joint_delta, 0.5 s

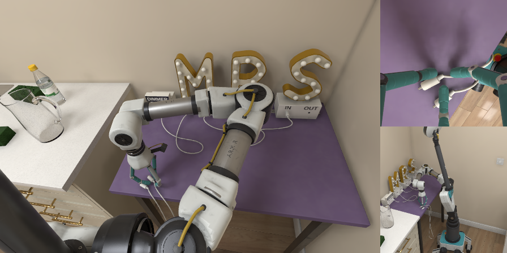R joints 114 34 -92 127 -81 88 105, 374 -38 20, 0 0 -100, -98 21 0, 22, tips 0 -17 200, 15 9 200, -15 9 199. Torso joints 177. Base. Camera 6 -275 696, 68 11 -72, 2 -99 -13

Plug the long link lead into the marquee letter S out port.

R490500492502485494502497t500503500i498499500m502499500 B500500500
